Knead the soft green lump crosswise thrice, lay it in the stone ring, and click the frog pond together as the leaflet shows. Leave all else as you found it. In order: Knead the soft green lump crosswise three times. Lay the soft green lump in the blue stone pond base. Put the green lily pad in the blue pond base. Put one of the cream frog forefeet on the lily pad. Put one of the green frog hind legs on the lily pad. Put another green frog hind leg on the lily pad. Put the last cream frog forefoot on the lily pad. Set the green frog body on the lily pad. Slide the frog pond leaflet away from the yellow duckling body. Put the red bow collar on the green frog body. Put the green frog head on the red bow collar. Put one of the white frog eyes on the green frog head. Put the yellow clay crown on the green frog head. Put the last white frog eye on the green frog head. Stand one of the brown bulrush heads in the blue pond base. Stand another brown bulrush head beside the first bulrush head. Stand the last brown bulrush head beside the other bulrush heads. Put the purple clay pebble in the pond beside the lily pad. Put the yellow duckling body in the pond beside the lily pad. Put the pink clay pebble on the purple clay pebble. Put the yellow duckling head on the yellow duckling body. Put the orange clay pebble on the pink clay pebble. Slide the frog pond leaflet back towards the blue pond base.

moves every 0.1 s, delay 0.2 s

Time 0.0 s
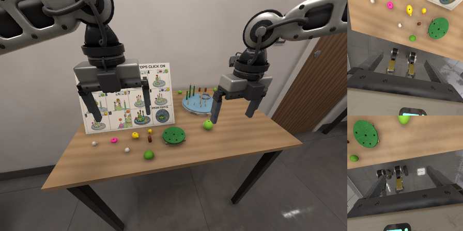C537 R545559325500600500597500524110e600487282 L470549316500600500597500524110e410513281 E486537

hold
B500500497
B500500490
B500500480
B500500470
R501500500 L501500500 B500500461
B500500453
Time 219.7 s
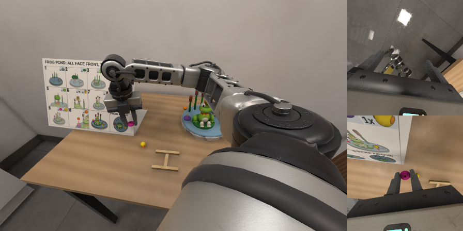C540 R466584343499600500597501523025e540542351 L387573220500600500487500599110e402528150 E447539

R554496521500493500500
R554497521500493500500
R554497521500493499500
R553497520500493499500
R546500518500494500500
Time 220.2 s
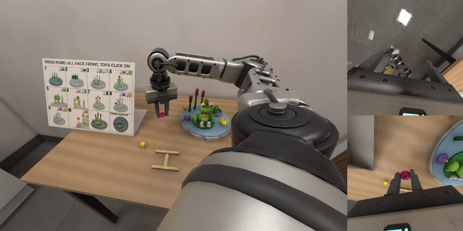C540 R496582355499600500593501536025e570535342 L387573220500600500487500599110e402528150 E447539

R537503514500495500500
R526507510500496499500
R516509506
R507506503
R502502501
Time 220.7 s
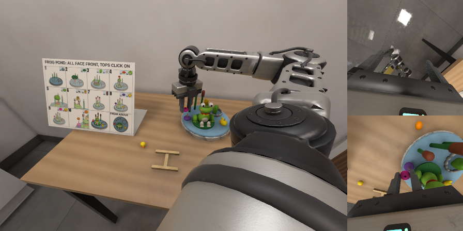C540 R516584362500600500589500545025e583529333 L387573220500600500487500599110e402528150 E447539

hold
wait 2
R500502500
R500504500
R500505500
R500505499
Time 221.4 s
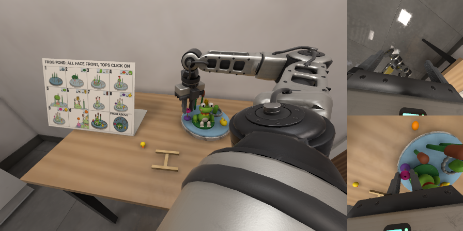C540 R518586363500600500589500545025e583529332 L387573220500600500487500599110e402528150 E447539

R500506499
R500506500
R500505500
R500504500
R500503500
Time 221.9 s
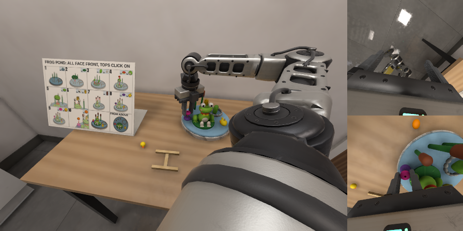C540 R518589363500600500589500545025e583529333 L387573220500600500487500599110e402528150 E447539

hold
hold
hold
R500504500
R500508500
R500509500
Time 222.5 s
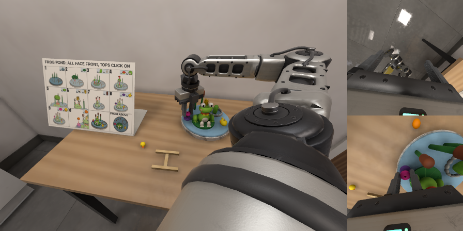C540 R518590363500600500589500545025e583529333 L387573220500600500487500599110e402528150 E447539

R500506500
R500503500
hold
hold
R500500500500499500514
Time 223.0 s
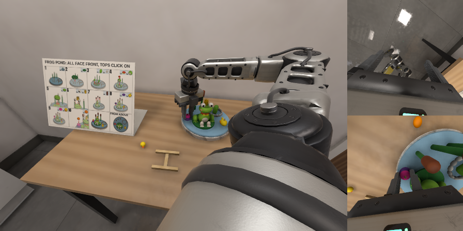C540 R518593363500600500589500545025e582529333 L387573220500600500487500599110e402528150 E447539

R500500500500499500507
R500500500500500500500
hold
R500498500
R499490499
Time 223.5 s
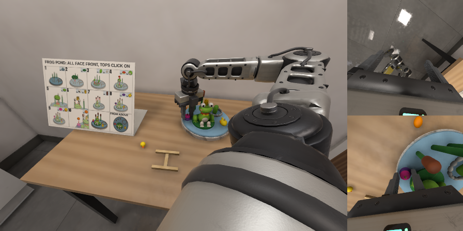C540 R518593363500600500589500545032e582529333 L387573220500600500487500599110e402528150 E447539

R497481497500501500508
R487478490500503500500
R475480482500505500500
R464490475500508500500
R457500470500510500500
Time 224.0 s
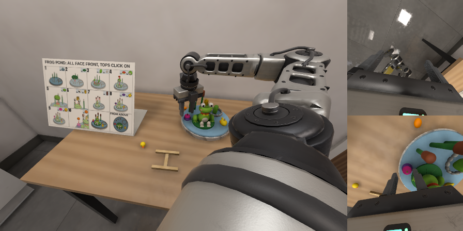C540 R513585360500600500590500543040e580530335 L387573220500600500487500599110e402528150 E447539

R454505467500510500500
R453506466500510500500e458516523
R453507467500510501500e453514520
R455507468500510501500e451514516
R461507472500509500500e456513512
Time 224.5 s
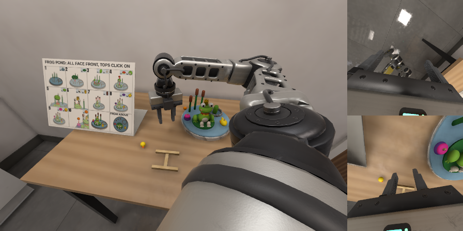C540 R490586343500600501597500526040e558539347 L387573220500600500487500599110e402529150 E447539

R469507477500507500500
R478507483499505501500
R485507489499504501500
R492504495
hold
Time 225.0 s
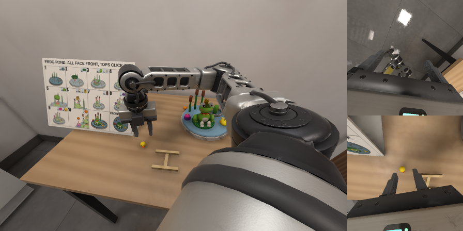C540 R472589330500600500599500512040e540544351 L387573220500600500487500599110e402528150 E447539

R500500500
hold
R501501500500500500494
R501505501
R501511502500501500500
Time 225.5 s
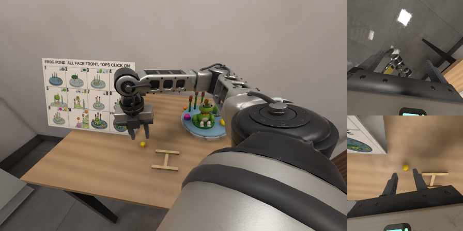C540 R471590329500600500599500511034e539544351 L387573220500600500487500599110e402528150 E447539

R501517502
R500520501500501500500
R500519500
R500516500
R500511500
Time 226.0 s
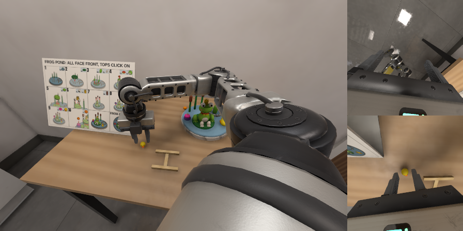C540 R471599330500600500600500510034e540547350 L387573220500600500487500599110e402528150 E447539

R500507500
R500504500
hold
hold
R500500500500500500475
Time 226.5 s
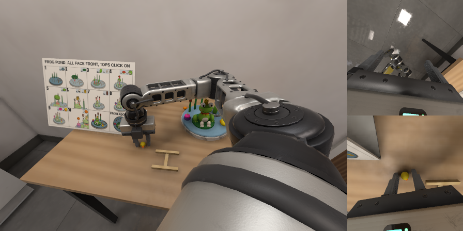C540 R471602330500600500600500510034e541548350 L387573220500600500487500599110e402528150 E447539

hold
hold
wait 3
R500490500
R501479500
R507469502
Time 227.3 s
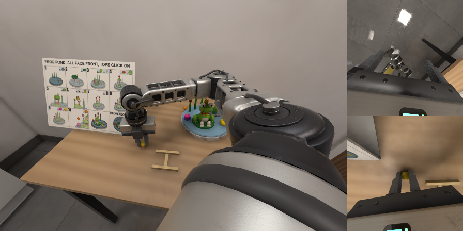C540 R471602330500600500600500510019e541548350 L387573220500600500487500599110e402528150 E447539

R515465504500501499500
R530468508500502499500
R544475512500503500500
R551480514500503500500
R552482514500503499500
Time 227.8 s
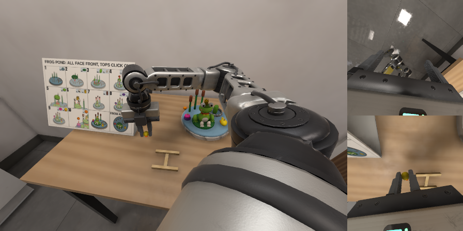C540 R481586332500600500600500508019e554540349 L387573220500600500487500599110e402528150 E447539

R551482514500504499500
R552482514500504500500
R552482514500503500500
R552482515500503499500
R552482515500503499500
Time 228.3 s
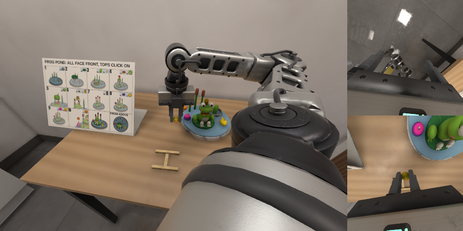C540 R510575340499600501600501501019e584529332 L387573220500600500487500599110e402528150 E447539

R552483514500503499500e530493459
R553486514500504499500e525499461
R552493515500504500500e521497461
R550508514500503500500e517498463
R544523512500503499500
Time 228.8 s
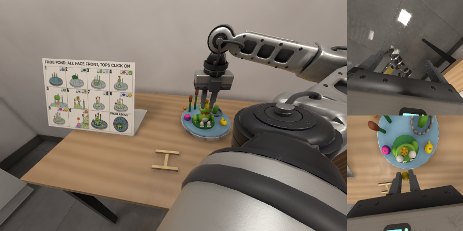C540 R538567348500600500600500495019e600525309 L387573220500600500487500599110e402528150 E447539

R532531510
R520532506
R510526503
R505518502500501500500
R502509501500501500500
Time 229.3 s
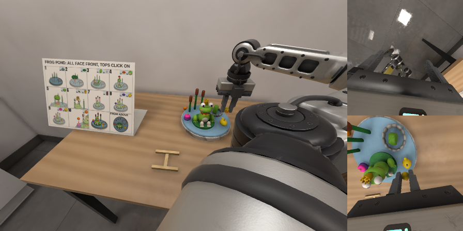C540 R556580353500600500600500491019e604525299 L387573220500600500487500599110e402528150 E447539

hold
hold
R500500500
R500502500
R500504500500501500500
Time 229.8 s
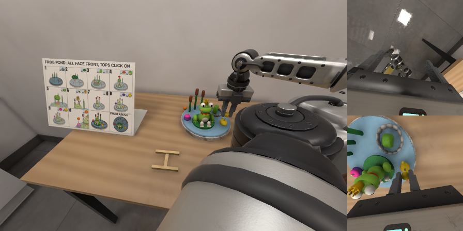C540 R557584353500600500600500491019e604525298 L387573220500600500487500599110e402528150 E447539

R500505500
R500505500
R500505500
R500505500e500504501
R500504500
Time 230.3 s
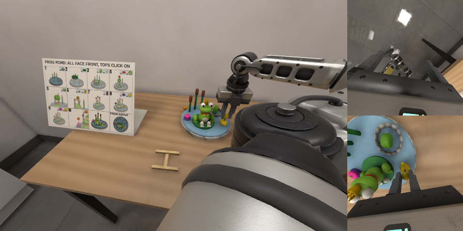C540 R557586353500600500599500490019e604525299 L387573220500600500487500599110e402528150 E447539

R499504500
R499505500
R500505500
R500507499
R500509499
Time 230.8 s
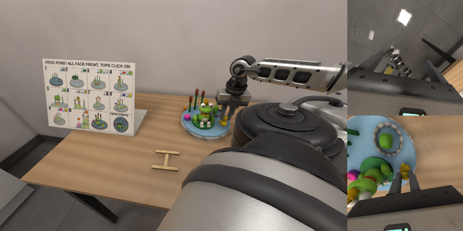C540 R557588354500600501599500490020e604526299 L387573220500600500487500599110e402528151 E447539

R500507499
R500507499
hold
hold
R500502498
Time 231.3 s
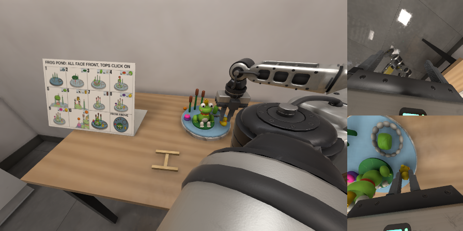C540 R557590354500600501599500490019e604526299 L387573220500600500487500599110e402528150 E447539

R500501498
hold
R500500498
hold
hold
R500500498500500500514
R500500498500500500507
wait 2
R500495501
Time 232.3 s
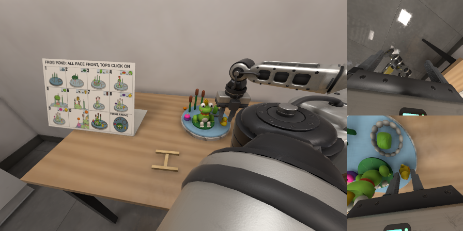C540 R557590353500600501599500490026e604526299 L387573220500600500487500599110e402528150 E447539

R500485503
R502479513500499500514
R504479527e494503518
R504483542499498500500
R501490553500497500500
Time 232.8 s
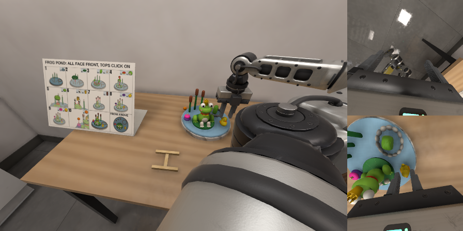C540 R558584357500600501600500491041e603526302 L387573220500600500487500599110e402528150 E447539

R494498557500496500500
R484504556500495500500
R471508548501495499500
R458510536501495499500
R448510522501495499500
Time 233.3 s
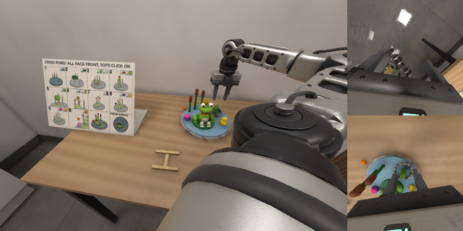C540 R554581385499600499600501497040e589529326 L387573220500600500487500599110e402528150 E447539

R443510510501496500500
R446510501501497500500
R454510496501497500500
R466510495
R478511496500499500500
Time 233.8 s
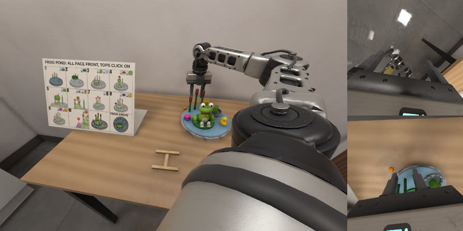C540 R526586393500600500600500505040e573534340 L387573220500600500487500599110e402528150 E447539

R488509498500499500500
R495504499
hold
hold
hold
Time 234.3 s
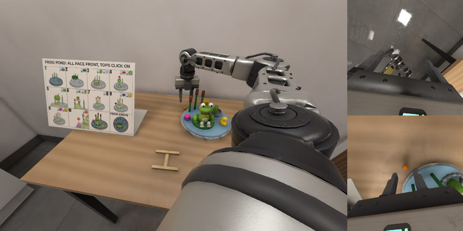C540 R517590392500600500600500507040e570535342 L387573220500600500487500599110e402528150 E447539

R501506501500500500494
R501512501
R500518501
R500521500
R500519500500500501500
